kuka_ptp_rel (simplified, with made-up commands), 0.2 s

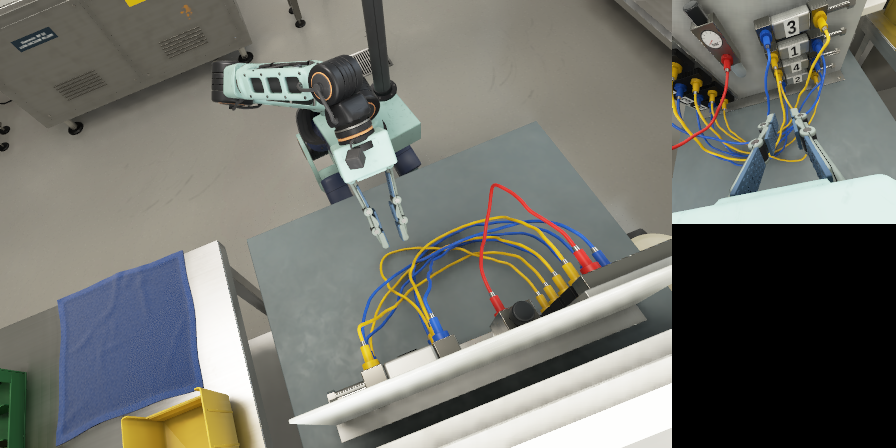R joints -85 -52 -50 103 -67 76 38, 504 -150 243, 68 -9 -73, -13 -99 -1, 25. Torso joints 89. Camera 803 -270 934, -47 5 -88, 45 87 -19

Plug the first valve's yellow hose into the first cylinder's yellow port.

PTP_REL {A1 3.63, A2 -0.89, A3 5.41, A4 1.70, A5 2.41, A6 3.57, A7 0.11}
SET_torso({t1 1.4})
